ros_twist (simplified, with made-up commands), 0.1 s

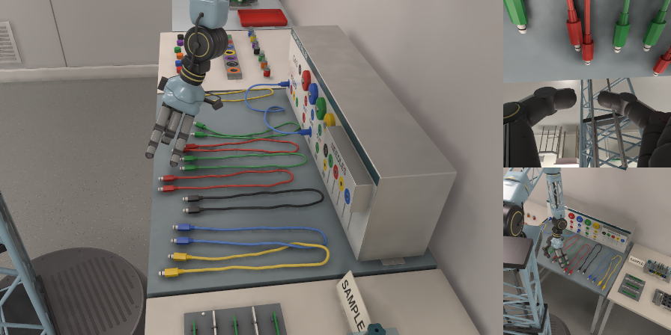R 388 -100 909, -38 18 -91, -50 -86 4, 26, tips 0 -26 158, 30 125 157, 0 24 160, -30 122 160. Camera 34 -1026 1566, 44 65 -62, 84 -54 3

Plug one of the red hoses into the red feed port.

twist: {linear: {x: -0.029, y: 0.006, z: -0.114}, angular: {x: 0.00, y: 0.00, z: 0.14}}
gripper: {position: 0.026}
thumb: {thumb_x: 0.000, thumb_y: 0.000, thumb_z: 0.000}
index: {index_x: 0.000, index_y: 0.000, index_z: 0.000}
middle: {middle_x: 0.000, middle_y: 0.000, middle_z: 0.000}
ring: {ring_x: 0.000, ring_y: 0.000, ring_z: 0.000}
